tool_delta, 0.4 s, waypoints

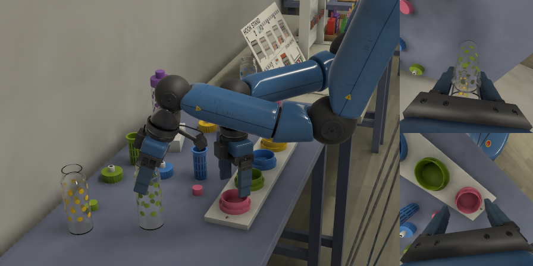R 54 714 1183, -1 100 0, 43 0 -90, 82. L -147 652 1103, -34 94 6, -19 0 -98, 57. Base. Camera 793, -2 44 90, 100 4 0

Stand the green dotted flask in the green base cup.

R569375445503486534495 L586387433513500535491 B500500500
